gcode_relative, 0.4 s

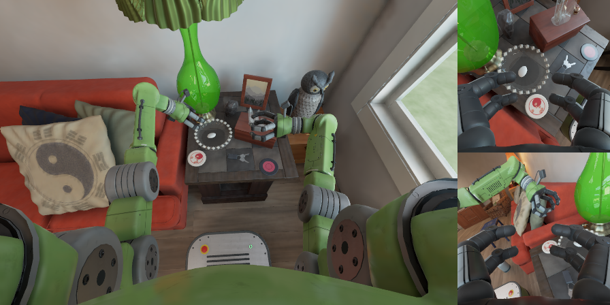R 528 -107 834, 19 97 -16, 91 -23 -35, 48, tips 18 -32 131, 18 32 131, -18 32 131, -18 -32 131. L 644 111 749, 29 -53 -80, -82 -57 9, 48, tips 18 32 130, 18 -32 131, -18 -32 131, -18 32 131. Camera 101 -4 1363, 51 -3 -86, -5 -100 0

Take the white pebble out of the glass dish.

T1 G91 G1 X-11.1 Y2.3 Z-2.0 A-2.1 B0.0 C4.3 S48.5
T2 G91 G1 X0.0 Y0.1 Z0.0 A0.0 B0.0 C0.0 S48.5
